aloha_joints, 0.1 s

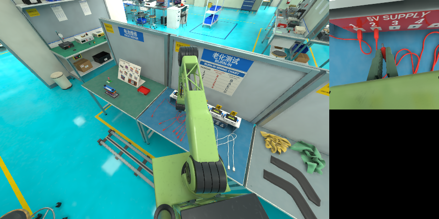R joints 9 72 121 16 -43 8, 770 -155 51, 43 -26 -86, -52 -86 0, 10. Torso joints 973. Base. Head -10 52. Camera 14 182 1088, 61 -11 -79, -17 -99 0
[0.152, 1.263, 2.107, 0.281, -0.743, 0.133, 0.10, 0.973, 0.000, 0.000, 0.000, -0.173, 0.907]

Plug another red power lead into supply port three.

[0.165, 1.285, 2.063, 0.406, -0.707, 0.166, 0.00, 0.974, 0.000, 0.000, 0.000, -0.173, 0.907]
